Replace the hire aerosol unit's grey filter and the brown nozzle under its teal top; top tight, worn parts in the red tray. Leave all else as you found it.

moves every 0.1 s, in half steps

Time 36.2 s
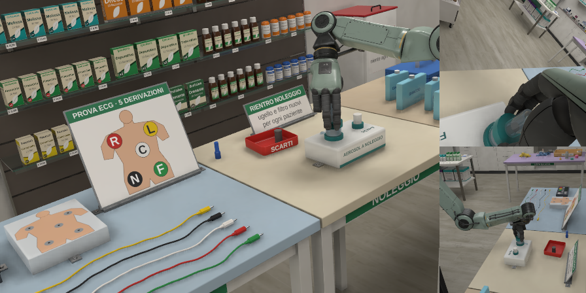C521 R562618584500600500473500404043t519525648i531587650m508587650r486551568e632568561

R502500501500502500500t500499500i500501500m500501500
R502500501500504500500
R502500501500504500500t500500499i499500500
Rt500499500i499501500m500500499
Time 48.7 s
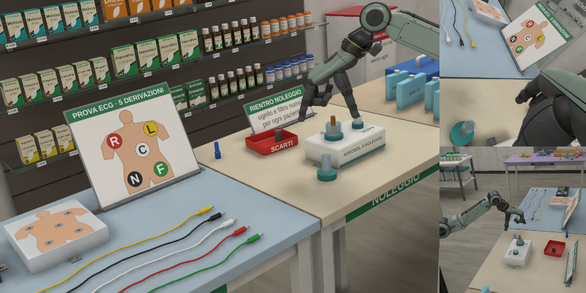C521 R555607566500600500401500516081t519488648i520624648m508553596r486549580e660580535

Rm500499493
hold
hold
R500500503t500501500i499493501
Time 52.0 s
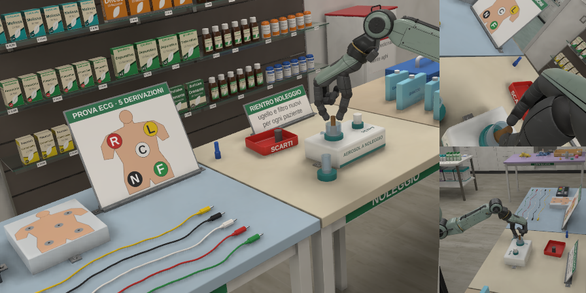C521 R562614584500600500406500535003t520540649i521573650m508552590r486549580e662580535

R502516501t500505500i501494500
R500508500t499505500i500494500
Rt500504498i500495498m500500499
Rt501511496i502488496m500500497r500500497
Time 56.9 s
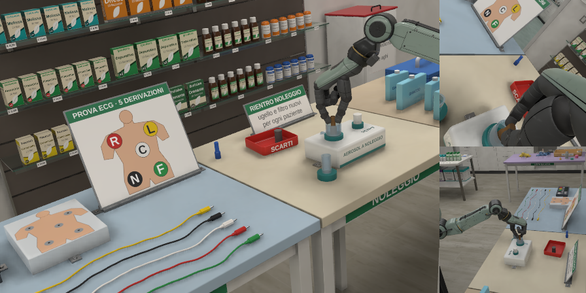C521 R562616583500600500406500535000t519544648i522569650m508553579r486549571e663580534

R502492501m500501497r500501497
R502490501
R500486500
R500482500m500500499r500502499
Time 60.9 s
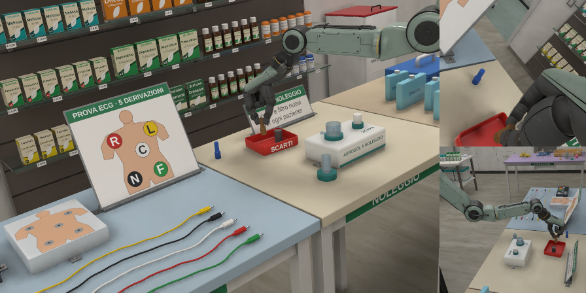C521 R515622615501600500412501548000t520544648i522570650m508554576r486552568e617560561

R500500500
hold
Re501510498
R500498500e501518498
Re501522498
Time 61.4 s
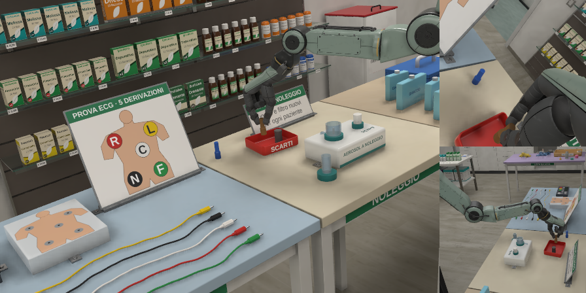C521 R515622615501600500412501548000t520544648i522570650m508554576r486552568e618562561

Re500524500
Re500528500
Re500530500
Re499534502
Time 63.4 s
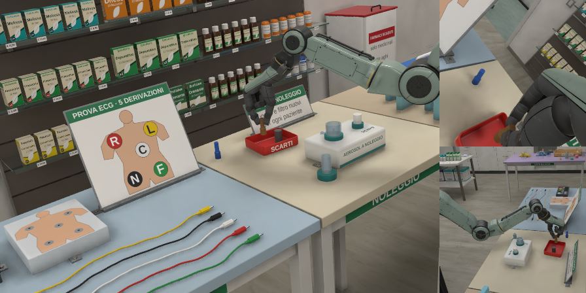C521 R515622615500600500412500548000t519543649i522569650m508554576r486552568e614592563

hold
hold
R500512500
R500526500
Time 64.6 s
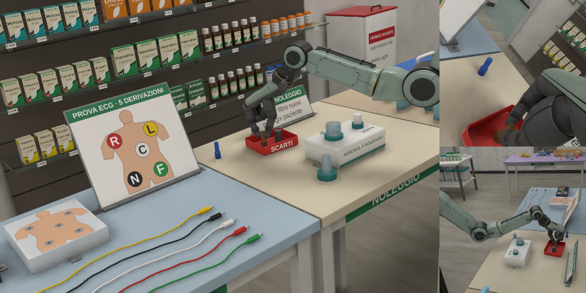C521 R515633615500600500412500548000t520544648i522569650m508554576r486552568e616594562

R500500500500498500500t500504499i500495499
R500500500500496500500t500499500i500501500
hold
R500502500500498500500i500501500
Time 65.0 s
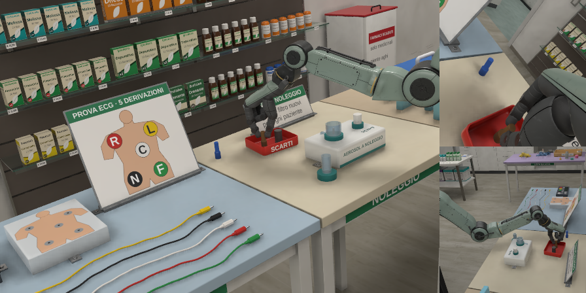C521 R515633615500600500412500547002t519541649i522571651m508554576r486552568e616594563

R500498500500496500500t500499500
R500486500t500497500i499503500
R497472500t500493500i499507499m500499503r500498503
R485458496500496500500t501492500i499508499m500499505r500497507
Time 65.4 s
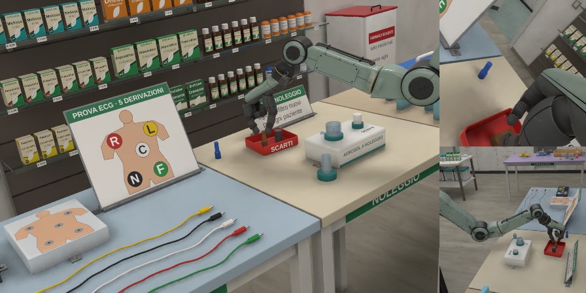C521 R514629615500600500411500545009t519537649i521576650m508553577r486551569e615593563

R468452492500492500500t500494500m500499509r500497508
R439468487500490500500i499502500m500499507r500499507
R417494479500490500500m500501505r500500505
R412504478500492500500m500500503r500500503
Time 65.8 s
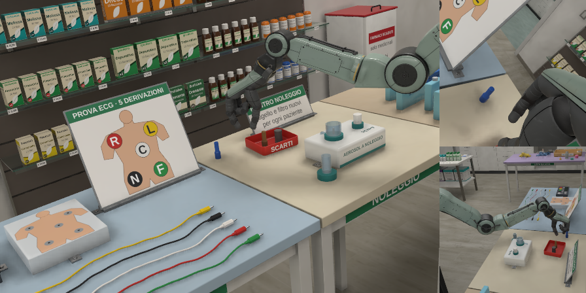C521 R500624612501600500408501538015t519532649i520580650m508553586r486549578e605584565

R417506479500492500500m500500503
R427504482500492503500r500500501
R436504484500494503500m499500502
R448504489500496503500
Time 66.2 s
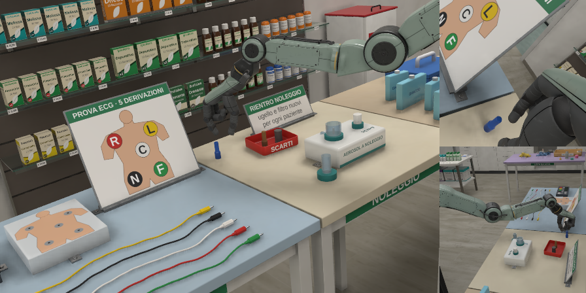C521 R484625608501600500406501533015t519532649i520580650m508552589r486549580e593570566

R461502491500496503500
R475502493
R490500497
hold
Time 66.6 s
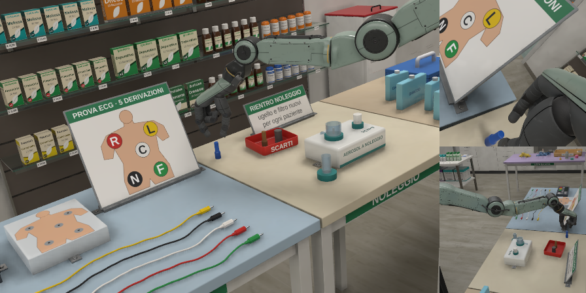C521 R480625607500600500405500532015t519532649i520580650m508552589r486549580e588562567

hold
hold
R499512502t500501500
R500522500t500505500i500496500
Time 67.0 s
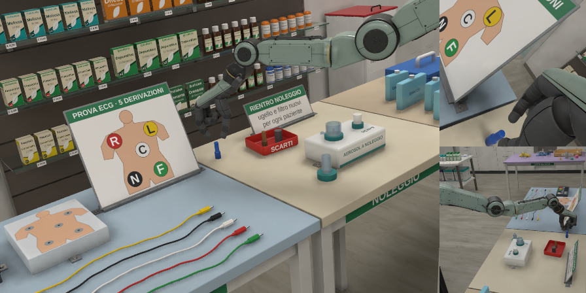C521 R480627607500600500405500532014t519533649i520580650m508552589r486549580e588562567

R500526500t500505500
R500526500t500505500i500496500
R500522500500498500500t500504500i501496500
R500520500t500504500i501496500
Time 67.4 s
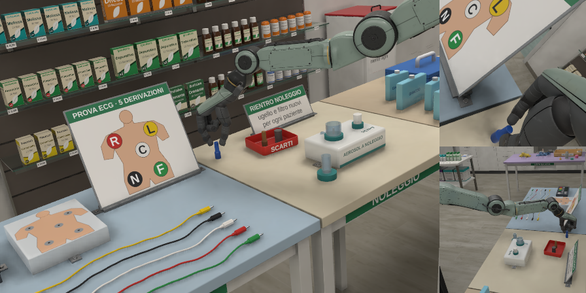C521 R479632607500600500405500531005t520539649i521574650m508552589r486549580e587560567

Rt500504500i500495500
R500504500t500504500i500496500m500500501
Rt500504500i500495500
Rt500502499i500498499
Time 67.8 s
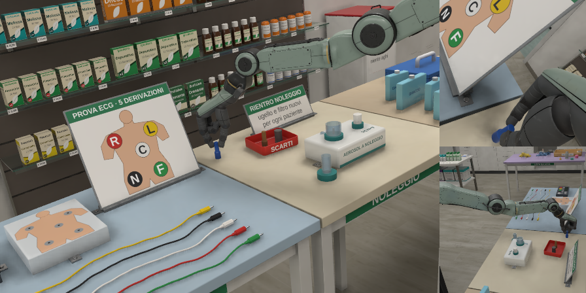C521 R479633607500600500405500531000t520542649i521571651m508552590r486549580e587559568

Rt500505498i501495498m500500498r500500498
Rt501509497i502492497m501500496r500500496
Rt501510497i502491497
Ri501491497m500500496r500500497
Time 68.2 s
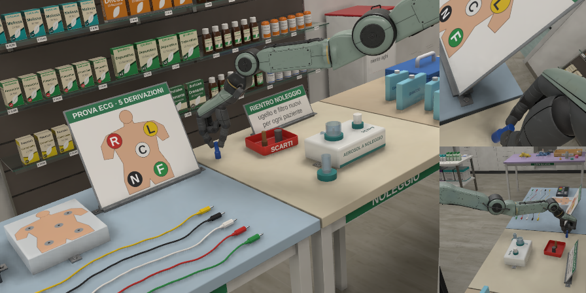C521 R479633607500600500405500531000t520543648i522570650m508552586r486549576e587559568

Rm500500496r500500497
R500492500m500500496r500500497e501494498
R500480500m500500496r500501497e500482500
R500468500m500500496r500501497e500468500
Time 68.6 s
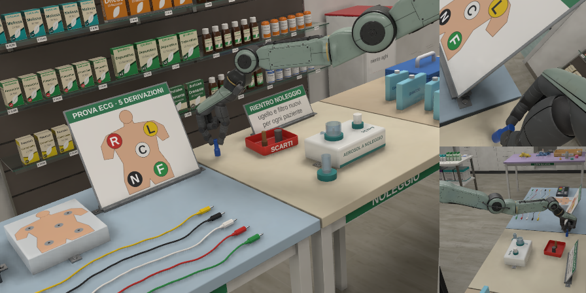C521 R479630607500600500405500531000t520543648i521570650m508552581r486549572e587557568

R503458500e501466498
R503448500m500500497r500501497e504466498
R500450500e501462498
R500460500m500501498r500501498e498460499
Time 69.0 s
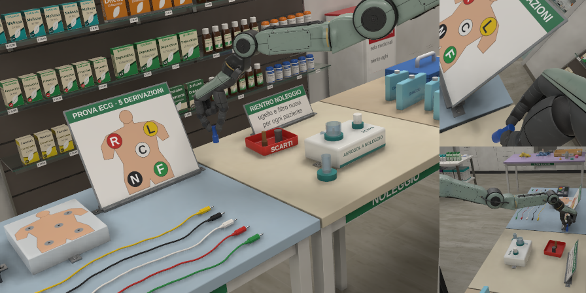C521 R479619607500600500405500531000t520543648i521570650m508553577r486551569e587549567

R500464500e500460500
R500462500e500462500
R500464500e500462500
R503464500e500464500
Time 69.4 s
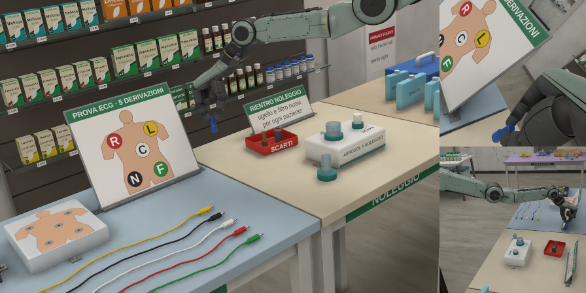C521 R479611607500600500405500531000t520543648i521570650m508554577r486551568e587541568

R502462501e500460500
R500460500e500460500
R500460500e500460500
R500460500e500460500
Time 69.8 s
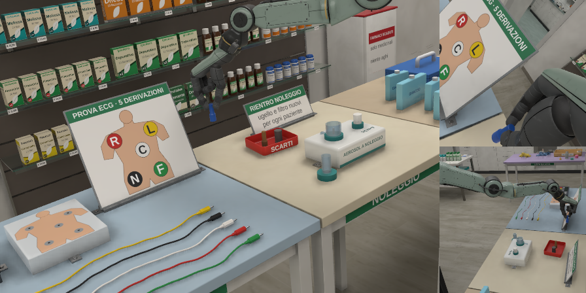C521 R479602607500600500405500531000t520543648i521570650m508554577r486551568e587532567

R500462500e500460500
R500468500e498458499
R500478500e497456500
R500488500e497476500
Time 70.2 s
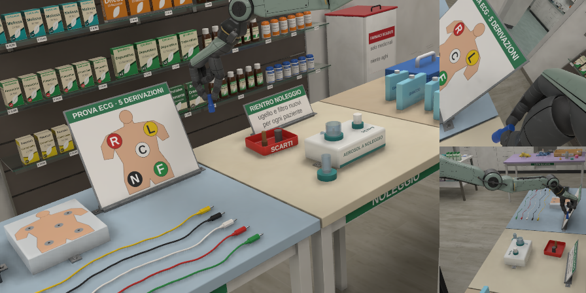C521 R479596607500600500405500531000t520543648i521570650m508554577r486551568e587522568

Re500496500
R500500500
hold
hold
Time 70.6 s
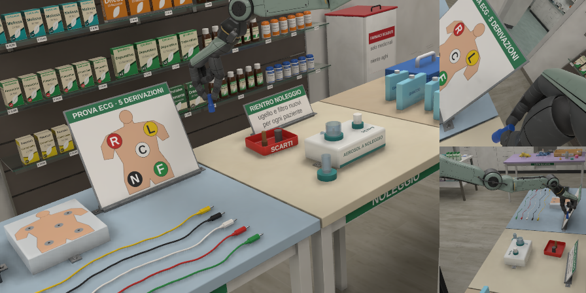C521 R479596607500600500405500531000t520543648i521570650m508554577r486551568e587522568

R514500496
R526500493
R538504492
R543502488
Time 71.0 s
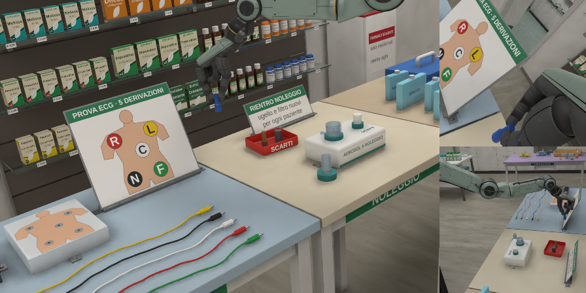C521 R485597605500600500405500531000t520543648i521570650m508554577r486551568e593533565

R547504486
R551504485
R562506483
R573506479
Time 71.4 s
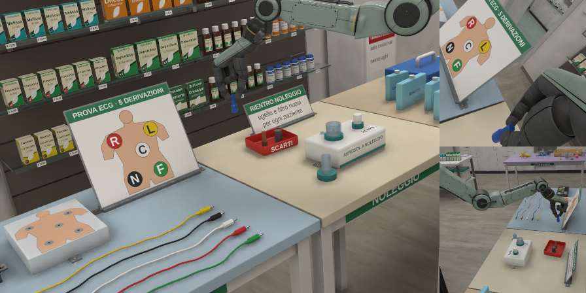C521 R498598602499600500405499531000t520543648i521570650m508554577r486551568e604548561

R581506476500500500500
R590508475
R597508472
R599508472
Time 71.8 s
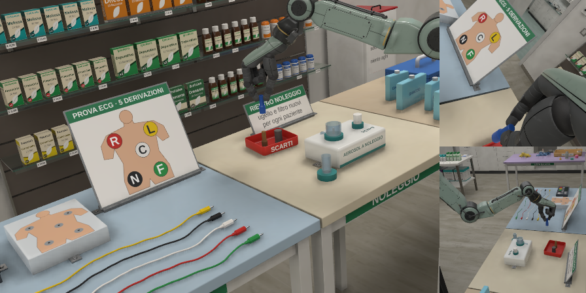C521 R518599596498600501405498531000t520543648i521570650m508554577r486551568e621563554

R602510472498498499500
R602510472
R602508472
R602510472
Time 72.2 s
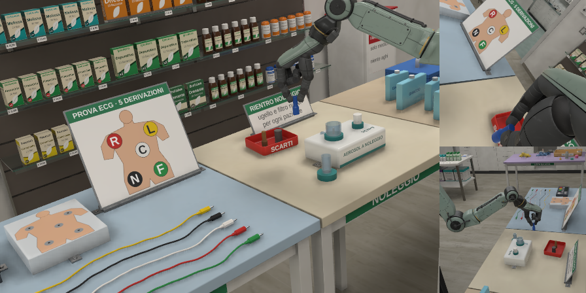C521 R541600590498600501405498531000t520543648i521570650m508554577r486551568e640573547

R599510472
R597510472
R580516477
R553528486500498500500
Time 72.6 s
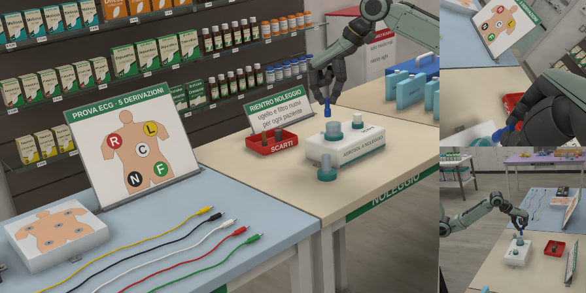C521 R560603584498600501405498531000t520543648i521570650m508554577r486551568e658577538

R526536493
R508534496
R500524500500500497500
R499510502
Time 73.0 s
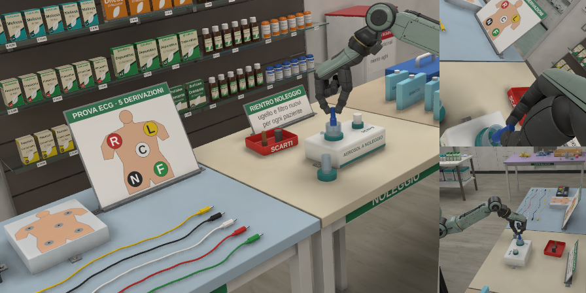C521 R562610584498600501405498530000t520543648i521570650m508554577r486551568e663578535

R500502500
hold
hold
R500504500
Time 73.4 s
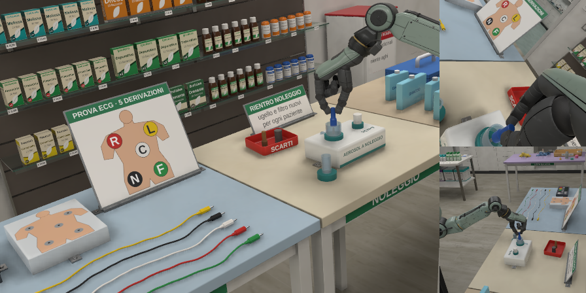C521 R562610584499600501405498530000t520543648i521570650m508554577r486551568e663578535

R498508499
R498510499
R500508500
R500506500
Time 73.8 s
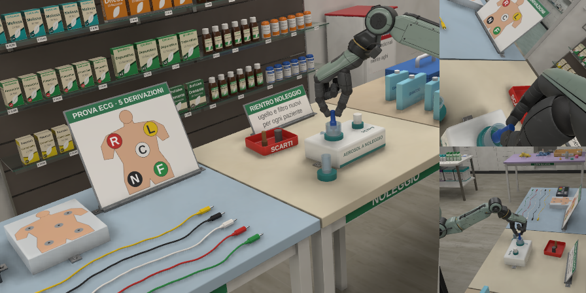C521 R562611584499600501405498530000t520543648i521570650m508554577r486551568e663578535

R500508500t502509497m500501499r500501499
hold
hold
hold
R502508501t503517494i503484494m500499501r500499501
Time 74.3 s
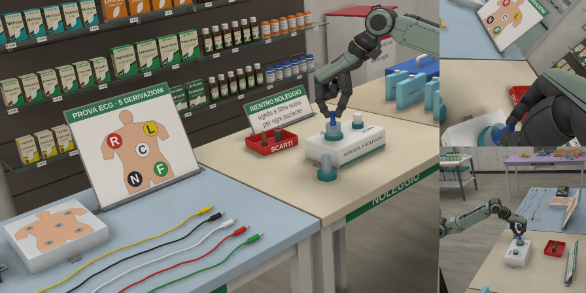C521 R562612584498600501405498530000t520543648i521570650m508555576r486552567e663578535

R503514500t504527489i505474489m500499502r500499502
R501518498t504530488i505471487m500500501r500500501
R501520498i506471487
R503522500t504529488m500500499r500501499
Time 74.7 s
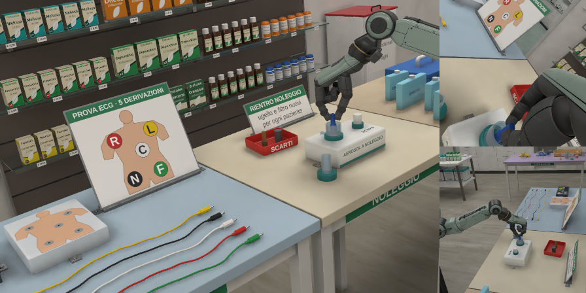C521 R562614584498600501405498530000t520545648i522570650m508554577r486551568e664578534

R503522500r500500499
R503520500
R504522498
hold
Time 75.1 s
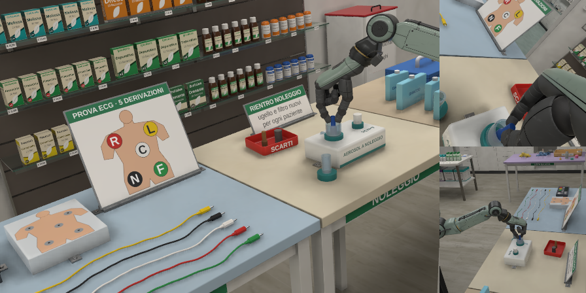C521 R562616584497600501405497530000t520545648i522570649m508554576r486552567e664578534

hold
R501522498
hold
R501520498
R501516498
R501510498
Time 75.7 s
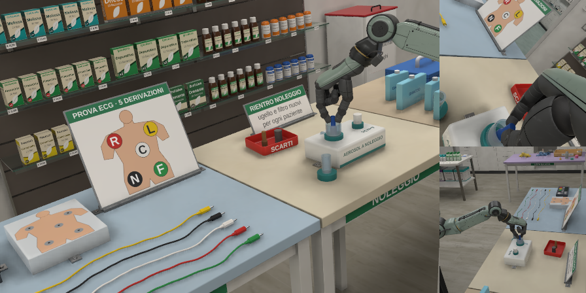C521 R562616584497600501405497530000t520545648i521570649m508554576r486552567e664578534

R500504500
R502500501
R502498501
hold
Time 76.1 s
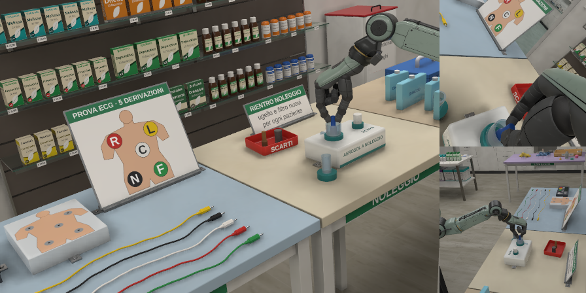C521 R562616584498600501405498530000t520545648i521570650m508554576r486552567e664578534

hold
Rt502515495i503484495
R500500500500498500500t500499500i500499500
Ri500501500
R500500500500496500500
Rt500500499
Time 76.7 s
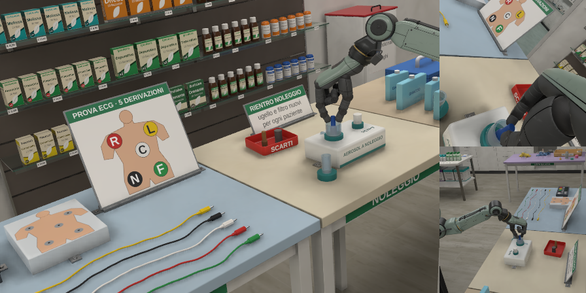C521 R562615584498600501404498528001t520542648i521572650m508554576r486552567e664578534

R500498500500496500500t500499500i500501500
R500490500500492500500t500495500i499504500m500500501r500500501
R502480501498486499500t500490500i499510499m500499506r500498505
R502470501500480497500t500488501i498512500m500499505r500497508
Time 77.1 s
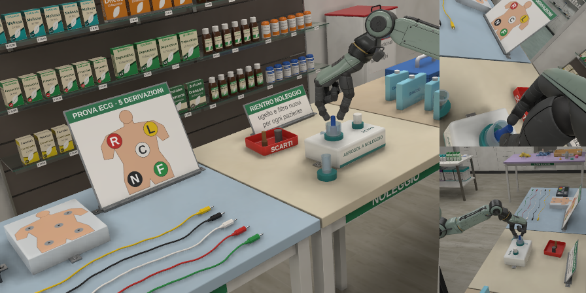C521 R562613584499600500402499522009t520537648i521576650m509553578r486551569e663578535

R500464500500476497500t500488501i499512500m499499509r500497508
R497470500498480499500t500489500i499510500r500499506
R497480500498486499500t500489500i500510500m500500506r500500504
R500490500498492499500t500489500i500511500
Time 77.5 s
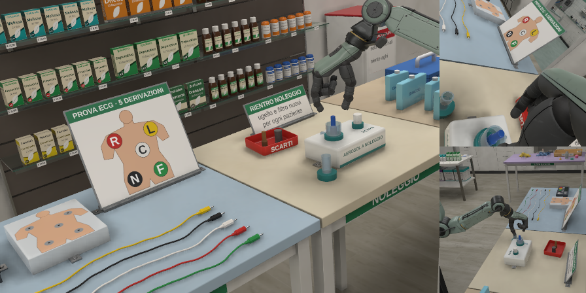C521 R562607584500600500400500507030t519522649i519591650m508552587r486548578e658577539

Rt500491500
R500500500500500500500i500503500m500500501
hold
hold
Rt500497501i501504501m499500505
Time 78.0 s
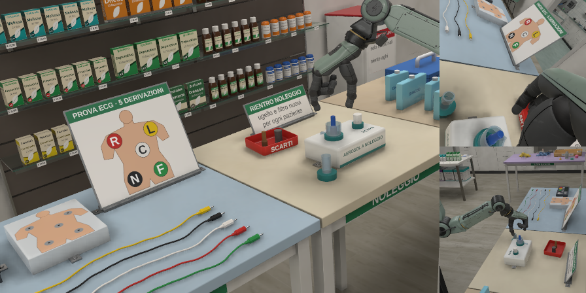C521 R562606584500600500400500506042t520514649i520598650m508552589r486548579e658577539

Rt500489501i504513501m498506526
Rt500481500i506520500m498534551
Rt500479498i508519498m501563550
Rt500485498i504509499m501558529
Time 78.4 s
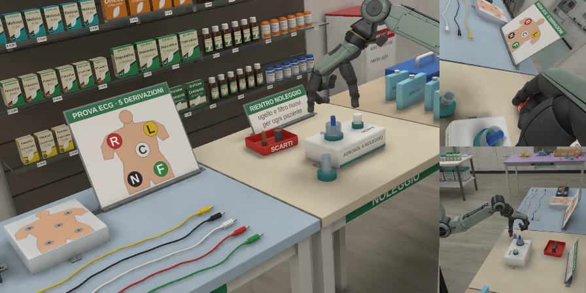C521 R562606584500600500400500506088t519495649i526619650m507586643r486548579e658577539

Ri504506499m501539507
Rm501517500
Ri502502500
Ri501498501m500499500
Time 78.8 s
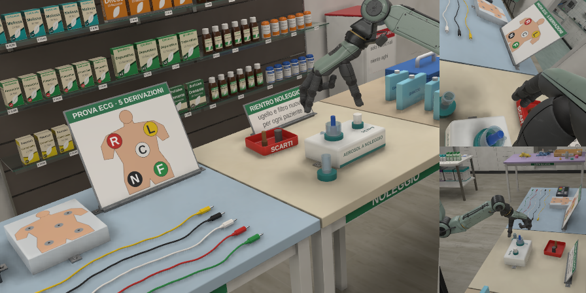C521 R562606584500600500400500506115t519487648i530625649m508625650r486548579e658577539

R498504490500498500500t500503501i500493501m500494500
R493510477500496500500t500507501i500490501m500491500
R484518456500492500500t500510501i500490500m500490500
R475526439500490500500t500510500i500490499m500490500
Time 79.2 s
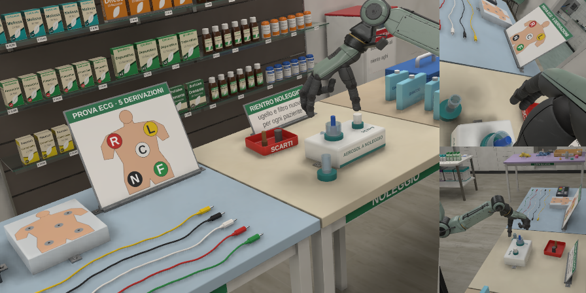C521 R560609579500600500400500502101t519495649i530614650m508616650r486548579e659578538

R472534423500488500500t500510500i500490500m500490500
R469538414500484500500t500510500i500491500m500490500
R470540417500484500500t500510500i500496500m500495500
R472536429499486502500t500504500i500497500m500495500
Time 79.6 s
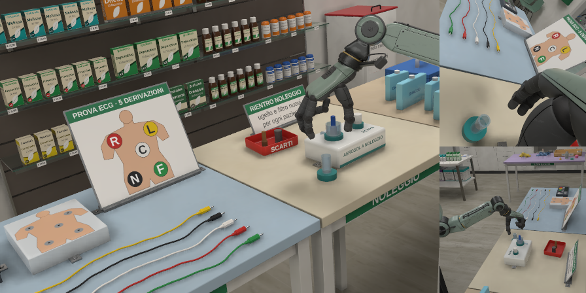C521 R554617561501600501400501492077t519508649i530603650m508604650r486548579e660578535

R482534452499490502500t500503500
R492530478499494502500t500503500i500498500
R498520493499496502500t500499500i500501500
Rt500501500i500499500
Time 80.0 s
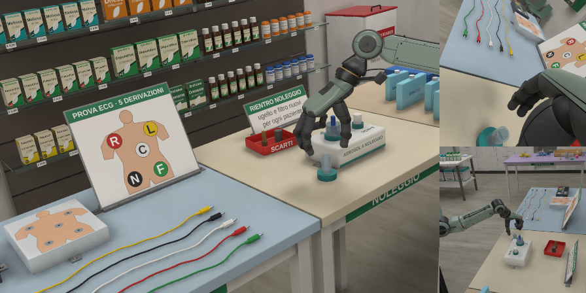C521 R551623554501600500401501486071t520511649i530601650m508601650r486548579e660578534

Rt500508500i500496500m500495500r500500499
Rt500499500i500501500m501500500r501500500
Rt500499500i501500500m500499500r500500501
R499508502t500501500i500497500m500497500
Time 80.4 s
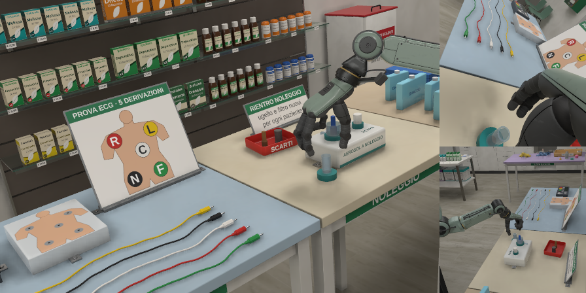C521 R551623554500600500401500486069t519512649i531601650m508599650r487548579e660578534

R499520502t500504500m500495500
R502534501t500504500i500496500m500495500
R502548501t500504500i500495500m500495500
R502554501t500504500i500495500m500495500
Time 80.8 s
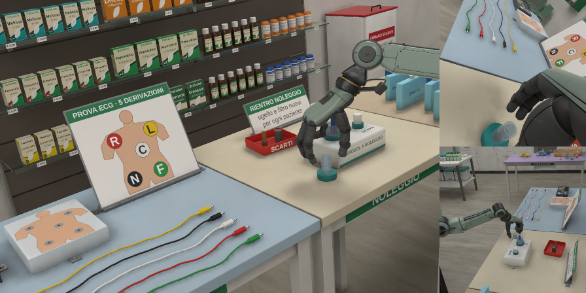C521 R551631554501600500401501486059t520516649i531595650m508593650r486548580e660578534

R500554500t500504500i500495500m500495500
R500544500t500504500i500494500m500495500
R500532500t500504500i500494500m500495500
R502516501t500505500i500494500m500495500
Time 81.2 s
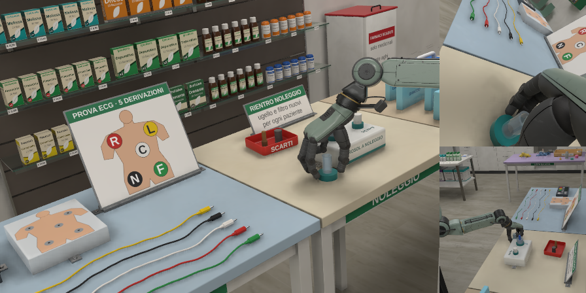C521 R551641554501600500401501485047t520521649i530588650m508586650r486548580e660578534

Rt500500499i500494500m500495500
Rt500507499i500497499m500497499r500500499
R500502500t501518497i499493498m500494498r500500497
Rt502528494i499490497m500491496r500500496
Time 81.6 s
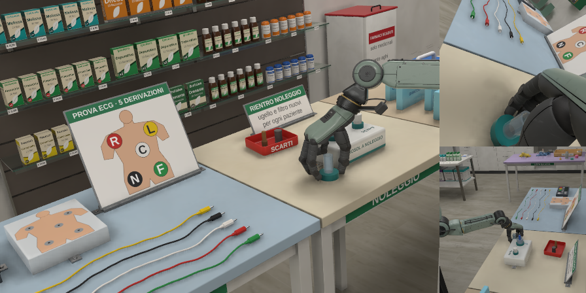C521 R551641554500600500401500486044t519522649i531585650m508584650r486548579e661578534

Rt502527494i499488497m499490496r500500496
Rt502527494i499486497m499488496r500500497
Ri498486497r500500497
Rr500501497
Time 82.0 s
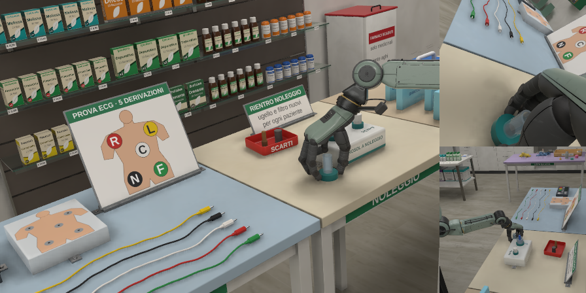C521 R551641554500600500401500486042t519523648i531585650m508584649r486548574e660578534

R500488500500498500500r500501497
R500472500500492500500r500501497
R500454503500482500500
R502438507500472500500r500501497
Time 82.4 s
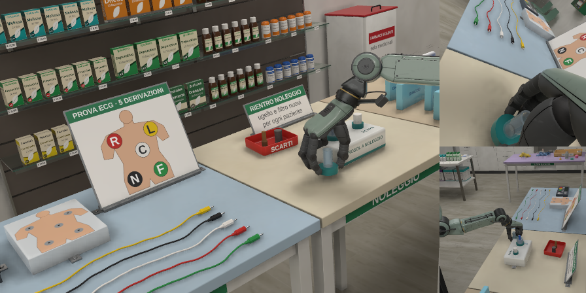C521 R551636554500600500402500479042t519523648i531585650m507584649r486550570e660578534

R505430517500466500500
R508432525500462500500
R511436532500462500500r500501499
R511440540498462499500
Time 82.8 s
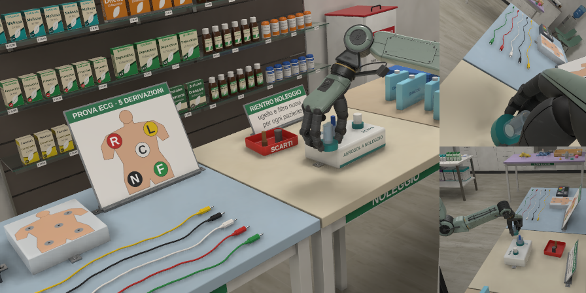C521 R553621559499600501412499453042t519523648i531585650m507584649r486551568e653577539

R517446549500462497500
R520450558500464497500
R522454562500464497500
R523456564501462498500
